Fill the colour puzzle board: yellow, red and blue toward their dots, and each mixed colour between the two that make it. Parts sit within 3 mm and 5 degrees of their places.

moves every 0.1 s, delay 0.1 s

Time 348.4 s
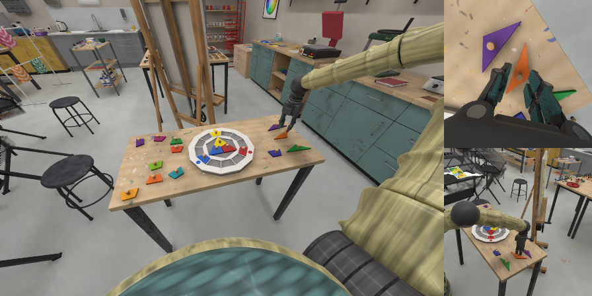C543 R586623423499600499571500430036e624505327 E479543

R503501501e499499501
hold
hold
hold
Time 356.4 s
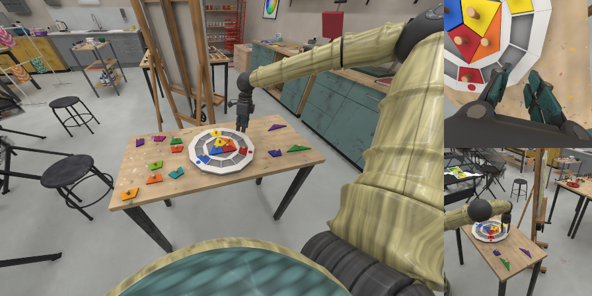C543 R526617416501600499536501593036e610513345 E479543

R551500524501477499500e530522491
R551501524501478499500e527522491
R552502524500478499500e524521492
R551505523500478499500e521521493
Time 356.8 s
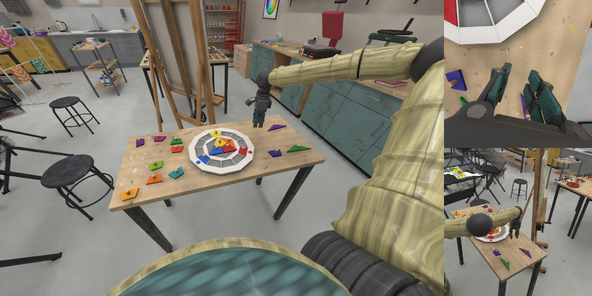C543 R548617427500600499502501600036e624523341 E479543

R546508521501480499500e517519495
R540509519501482499500e513517497
R532509515501486500500
R524509511501490500500
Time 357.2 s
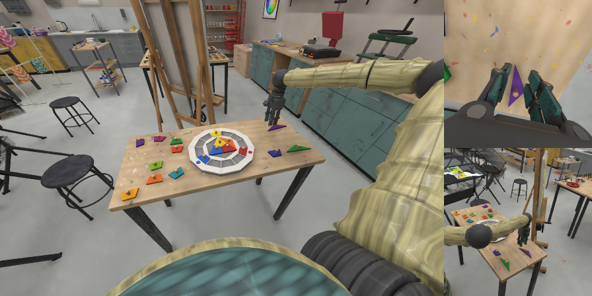C543 R569621436500600500471500596036e632532339 E479543

R514506507500493499500
R506503504500496499500
hold
R500499499
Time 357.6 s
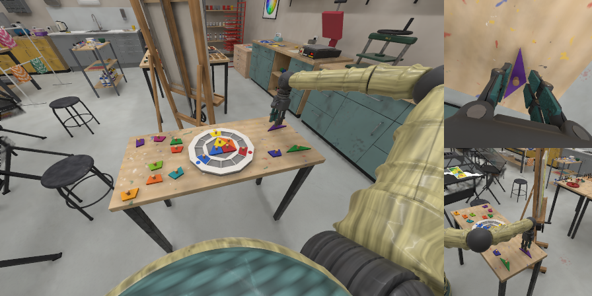C543 R577624440500600500460500592036e633535339 E479543

hold
hold
hold
hold
hold
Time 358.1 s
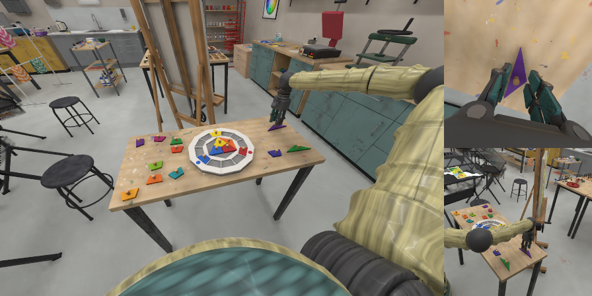C543 R577624440500600500460500592036e634536339 E479543

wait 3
R499499499
hold
hold
R499506500
R499513500
R499514499
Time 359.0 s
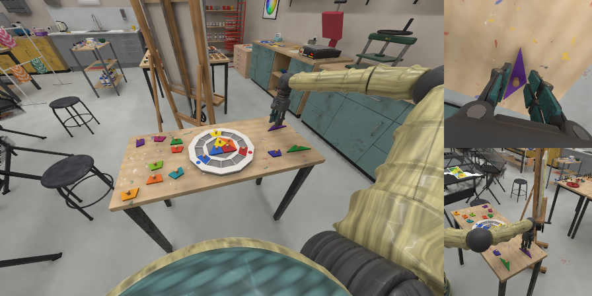C543 R577626440500600500460500592036e634536339 E479543

R499510499
R499505499
hold
hold
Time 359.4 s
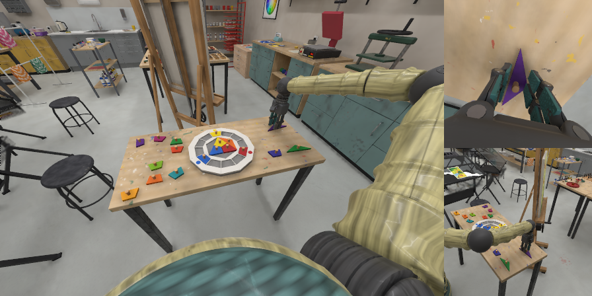C543 R576630440500600500460500592036e633537340 E479543

R500499499500500500464
hold
hold
hold
hold
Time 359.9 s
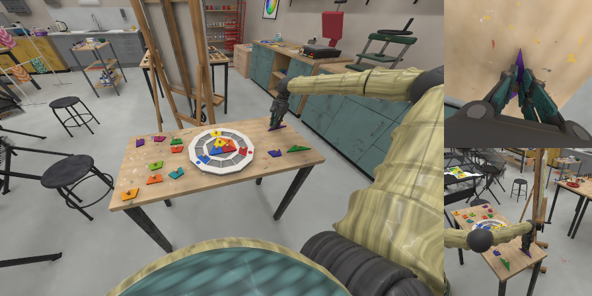C543 R577630440500600500460500592013e633537340 E479543

hold
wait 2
R498492499500502500500
R496485498500504500500
R492479495500508500500e501494496
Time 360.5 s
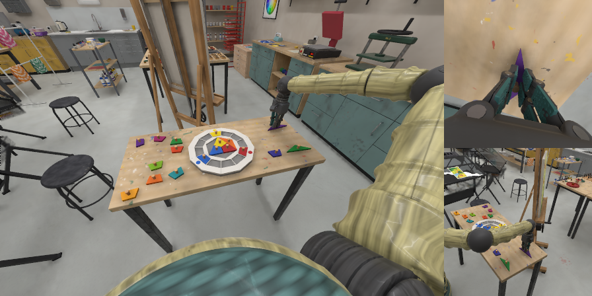C543 R576628440500600500462500593012e633536340 E479543

R487477492500513500500e500493496
R482476489500519500500
R477477487500524500500
R473483484499528500500
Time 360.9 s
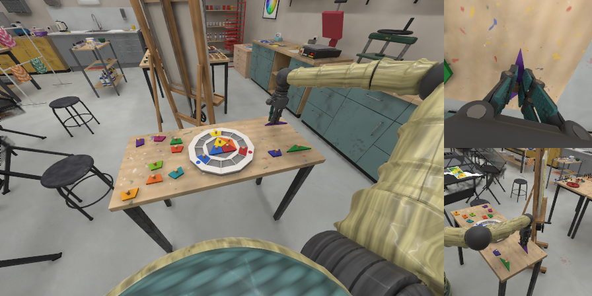C543 R570618436500600500485500599012e633532338 E479543

R471490483499532500500
R471496483499533500500e489484501
R471498482499533501500e490487501
R472499481499534501500e489485500
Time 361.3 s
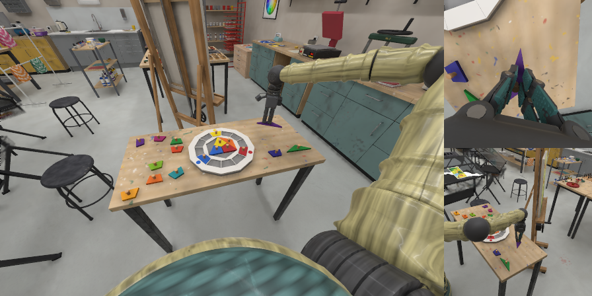C543 R558615428501600499533501594012e628523338 E479543

R473499481499534501500e488483500
R473499481499534501500e488483500
R473499480499533502500e488483499
R474499480499533502500e488483497
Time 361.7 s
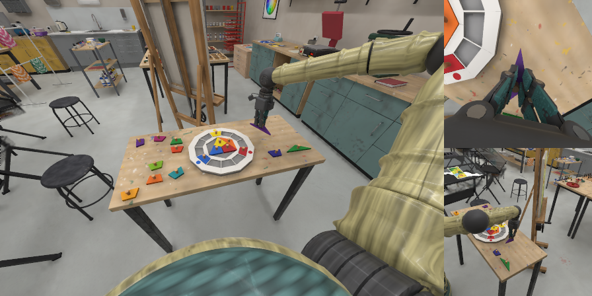C543 R546615420499600498576502565012e623516338 E479543

R475499479499534502500e488482496
R475499479499534502500e486480496
R475499478500533502500e485479495
R475499478500533502500e484478494
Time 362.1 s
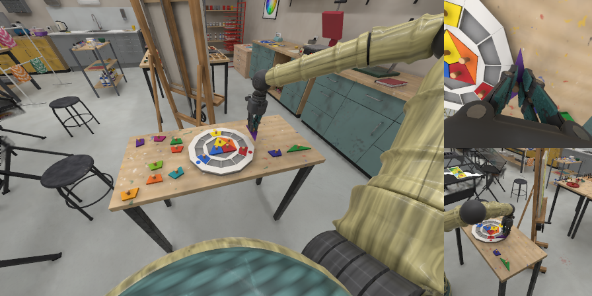C543 R535615411495600499598505519012e617507336 E479543

R475499477500533503500
R475498476500533503500
R475499475501534503500e474470490
R474499475501533503500e470469488
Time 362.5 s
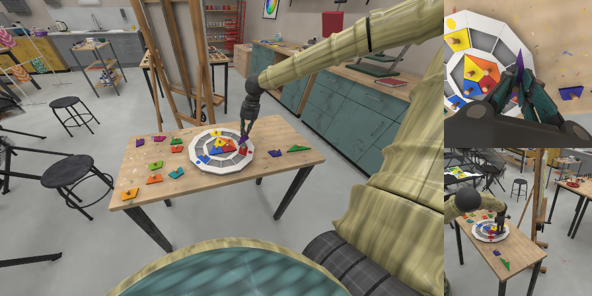C543 R524615400492600503594508468012e608496333 E479543

R473500474501533503500e462466486
R474499473502533503500e454463484
R473499473502533503500e446461482
R475502475502530502500e441466483
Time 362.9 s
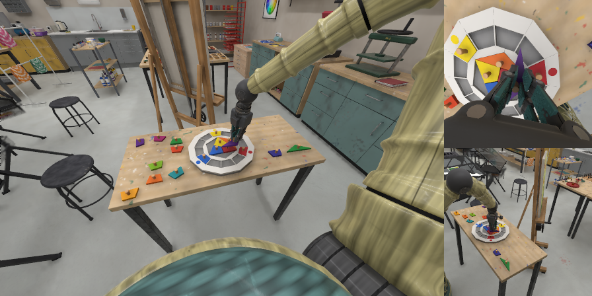C543 R513615389491599510566513426012e590480327 E479543

R478506478502526501500e440473484
R483509483502520501500
R487510487501515501500
R492510493500509501500
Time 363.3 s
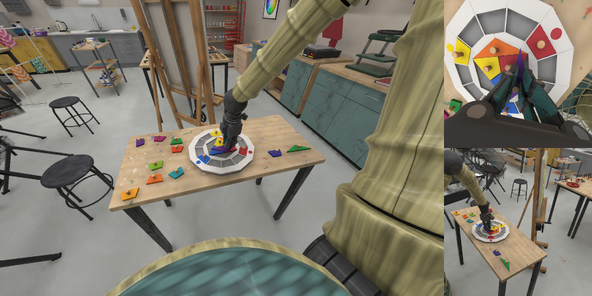C543 R504618380495599516535517408012e564468320 E479543

R496510496500504501500
R499507499
R500504500
hold
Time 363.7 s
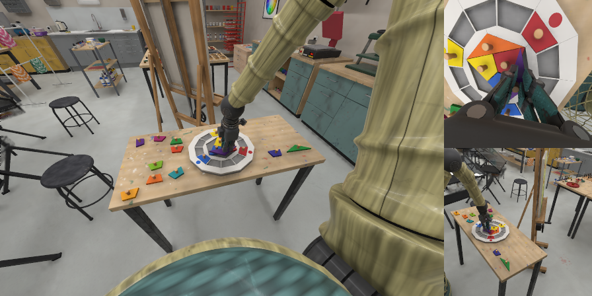C543 R502621379495599516529517406012e555467320 E479543

hold
hold
R500502498
R500504497500501500500
R500504497
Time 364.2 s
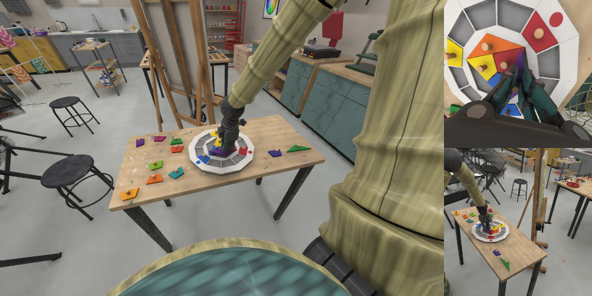C543 R502622378495599516529517406012e554467320 E479543

R501504497
R501503496
R501502496
R500502498496500499500e514507509
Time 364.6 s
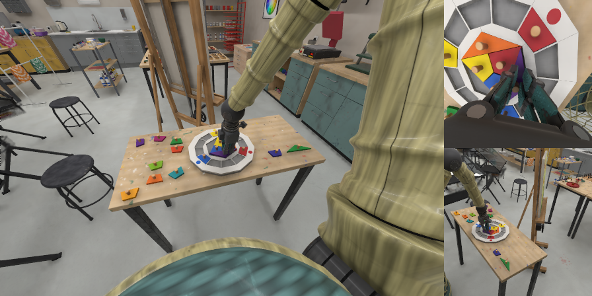C543 R503624377495599516528517406012e551467320 E479543

R500503501492500498500e525515520
R500506503489500497500
R499507504489500498500
R499504502493500499500
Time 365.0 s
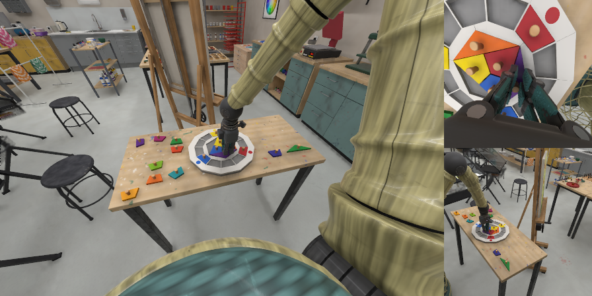C543 R503625377498600506528506404012e558472327 E479543

hold
hold
hold
R499500500500500499511
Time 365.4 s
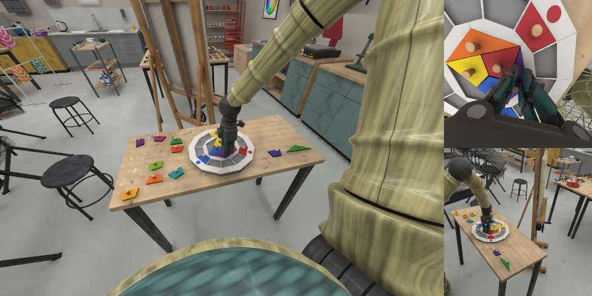C543 R503626378498600500528500404012e562475331 E479543

hold
hold
R500500500
R500499500
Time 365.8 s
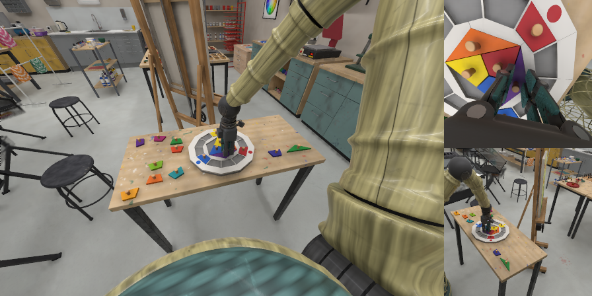C543 R503626378499600499528500404024e562475331 E479543

R500494500
R501488500
R507486501500499500500e516497492
R515486502500498500512e524498491
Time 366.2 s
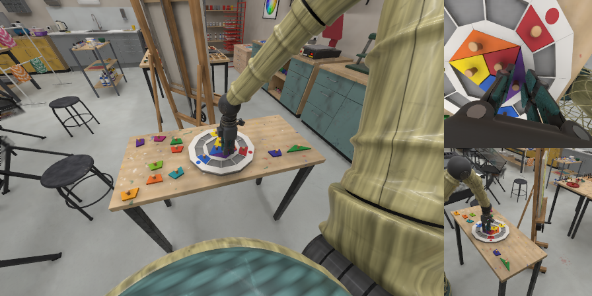C543 R503624378499600500528500404024e563474329 E479543

R525486504500497500500e531499489
R534487506500496500500e537501488
R546492508500494500500e544505488
R554498510500493499500e548509488
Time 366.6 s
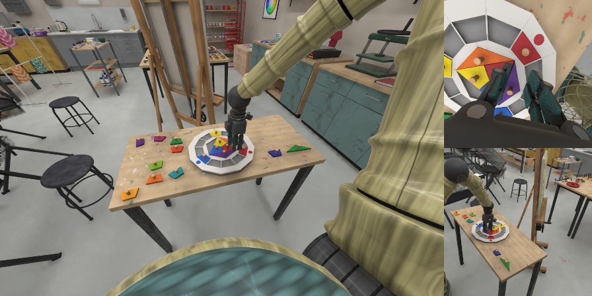C543 R513618380499600500533500406036e577474325 E479543

R559500510500493499500e550512487
R561500510500493499500e550513484
R562499510500493499500e548514483
R562500511500492499500e545515481
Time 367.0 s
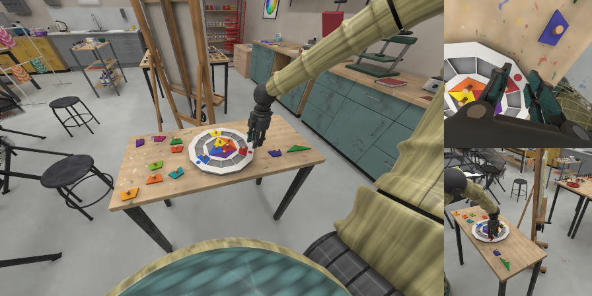C543 R539617384498600499543500410036e600479319 E479543

R562500511500492499500e542516480
R561501510500493498500e530511481
R561502511500493498500e502493486
R559505510500492498500e485484493
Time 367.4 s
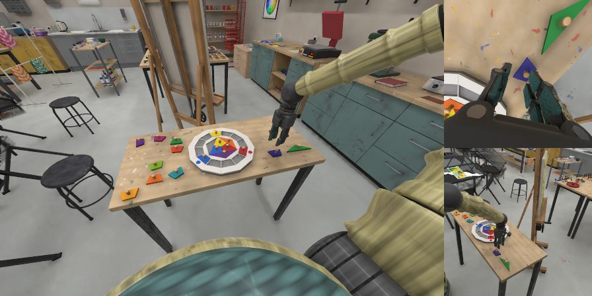C543 R566618389498600499553500416036e619486310 E479543

R554506510501493498500e489489498
R548508508501494499500e496497501
R540510507500495499500e492497505
R529510505500497499500e486496509
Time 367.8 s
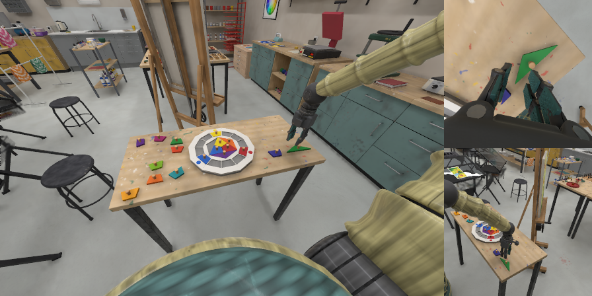C543 R590621394498600499562501422036e617484308 E479543

R517506503500498498500e485495508
R507502501e488495506
R502500500e489495505
Re490495504
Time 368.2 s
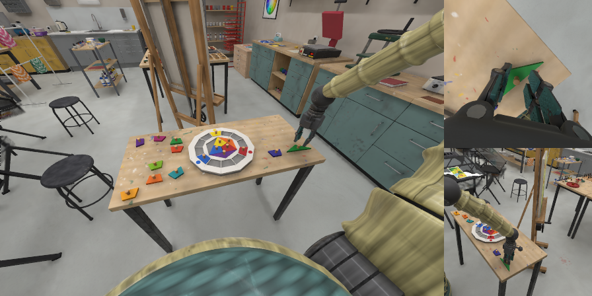C543 R599624395499600499565500424036e612482311 E479543

R500500500
hold
hold
hold
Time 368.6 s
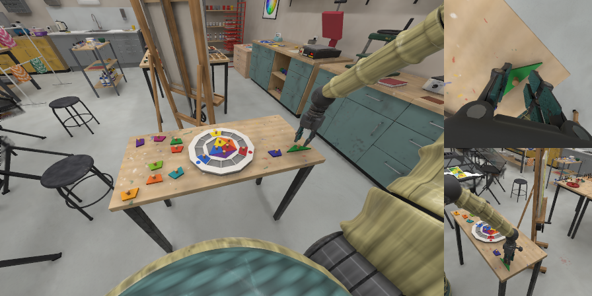C543 R599624395500600499565499424036e610481312 E479543

R499507500e490498508
R499513500e483498514
R499514500e488501512
R500510499e497503507
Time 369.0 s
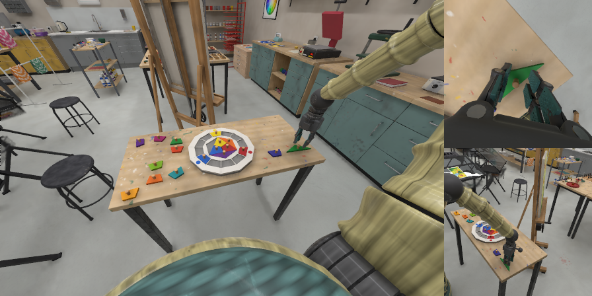C543 R599627395500600499565499424036e606481315 E479543

R500505499e500502503
Re500500501
hold
R500499499500500500464
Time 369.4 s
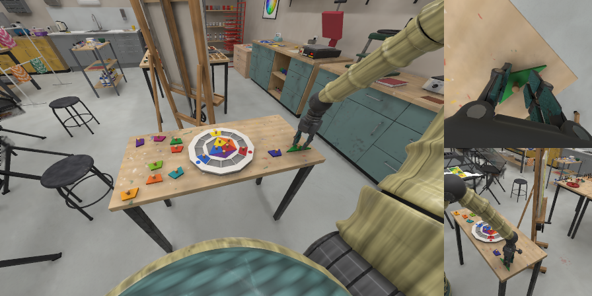C543 R599630395500600499565499424036e605481317 E479543

hold
hold
hold
hold
